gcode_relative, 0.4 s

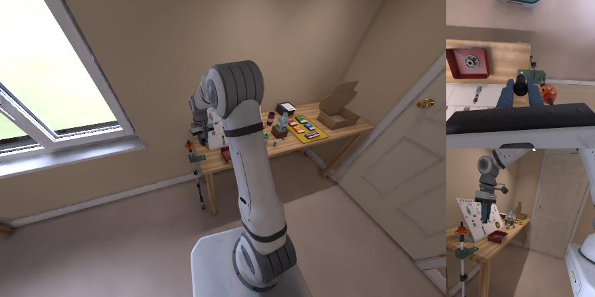R 601 97 203, 1 0 -100, -22 97 0, 23. Camera 2 131 749, 68 -16 -71, -23 -97 0

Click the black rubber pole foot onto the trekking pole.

G91 G1 X43.5 Y62.8 Z35.1 A0.0 B0.0 C0.0 S19.6
